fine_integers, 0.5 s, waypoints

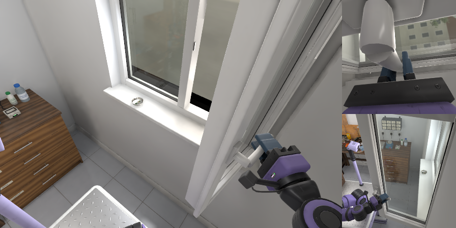R 561 -244 1468, 69 72 -1, 0 2 100, 17. Camera 186 -204 1816, 62 39 -69, 58 -82 6
56114,-24377,146793,7070,17878,17598,1677

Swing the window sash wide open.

56248,-24527,146993,7092,17749,17582,3977
